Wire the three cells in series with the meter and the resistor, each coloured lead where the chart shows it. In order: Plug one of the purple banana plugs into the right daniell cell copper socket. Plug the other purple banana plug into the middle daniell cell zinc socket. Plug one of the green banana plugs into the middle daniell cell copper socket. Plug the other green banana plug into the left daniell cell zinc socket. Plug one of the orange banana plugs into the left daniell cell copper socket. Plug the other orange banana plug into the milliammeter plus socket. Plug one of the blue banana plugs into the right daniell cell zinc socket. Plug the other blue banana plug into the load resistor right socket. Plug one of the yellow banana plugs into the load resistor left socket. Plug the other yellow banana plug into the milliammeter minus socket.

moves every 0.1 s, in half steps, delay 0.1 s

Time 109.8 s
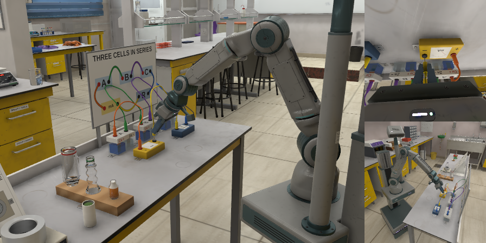C517 R472614582449582525456500410010e565519527

R500512500
R500514500
R500520500
R500526500
R500534500
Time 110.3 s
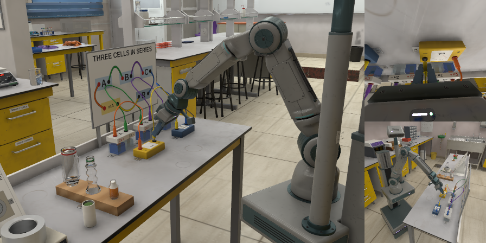C517 R472618582448582525456500410010e563520528

R500532500
R500536500
R500530500
R500528500
R500524500
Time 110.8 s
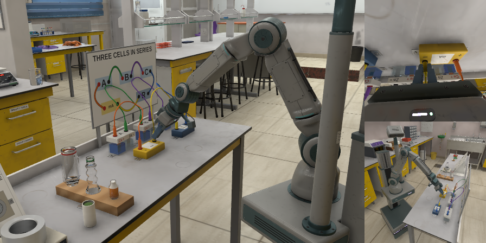C517 R472619582446580526456500410010e563520530

R500512500
R500500500
R500498500
hold
hold
